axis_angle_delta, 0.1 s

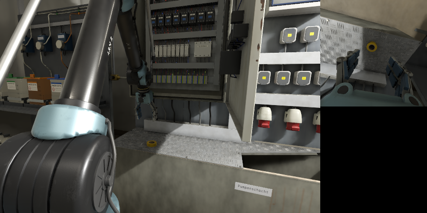R 644 693 716, 17 18 -97, -70 71 0, 88. Camera 291 -285 973, 40 90 -18, 91 -41 1

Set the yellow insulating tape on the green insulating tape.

position: 1.1 0.2 -4.9; rotation: -0.98 0.08 -0.15 0.3
